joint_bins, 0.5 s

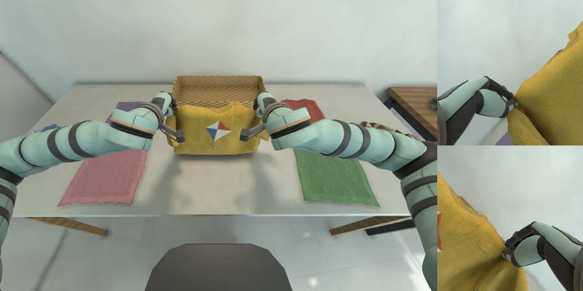R joints 65 52 -53 132 51 -113 115, 520 -119 232, 48 0 -88, 88 0 48, 0, tips 14 38 102, 19 46 105, 4 45 104. L joints 62 58 -51 133 48 -105 109, 521 140 232, 49 -2 -87, -87 4 -49, 0, tips 18 -44 101, 18 -52 107, 4 -32 98. Torso joints 224. Base. Head 0 45. Camera 151 0 558, 60 0 -80, 0 -100 0

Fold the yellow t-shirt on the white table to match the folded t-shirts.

154 136 139 99 138 168 89 0 128 128 128 128 128 128 128 128 128 152 144 140 97 143 194 71 0 128 128 128 128 128 128 128 128 128 128 128 128 128 128 128
